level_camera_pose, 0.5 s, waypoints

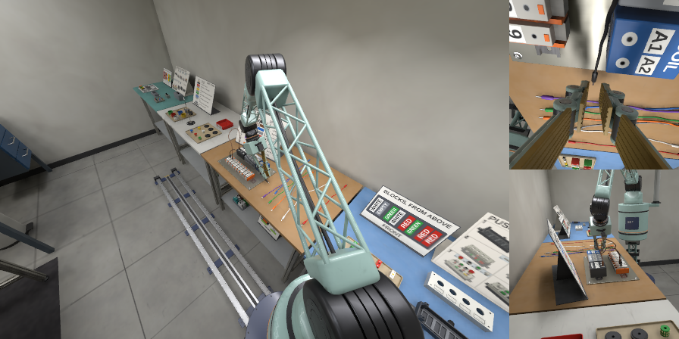R 75 802 783, 35 83 -44, 78 0 63, 18. Base. Head -20 44. Camera 861, 0 70 72, 100 0 0
R519701446535583456578500563018 B500500500 E500500

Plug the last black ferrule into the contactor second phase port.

R519708445535583456578500563018
